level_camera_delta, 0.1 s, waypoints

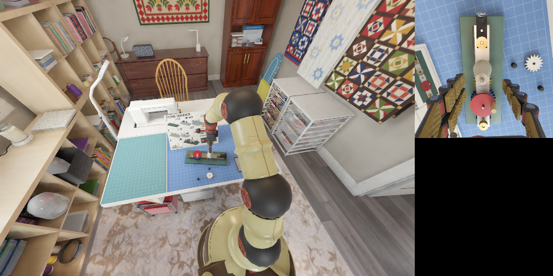R 22 813 593, 0 100 0, -3 0 -100, 62. Camera 988, 0 77 64, 100 0 0

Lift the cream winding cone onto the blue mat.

R502507502500503500500
